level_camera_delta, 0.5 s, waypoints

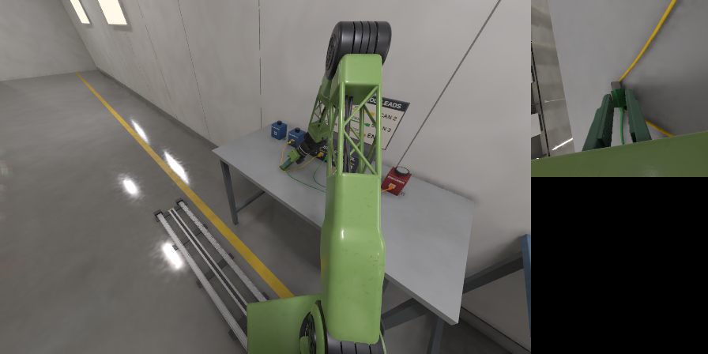R 104 641 812, -60 80 7, 63 43 65, 20. Base. Head -7 41. Camera 655, 0 66 75, 100 0 0

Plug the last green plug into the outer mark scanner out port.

R494503494514500486494
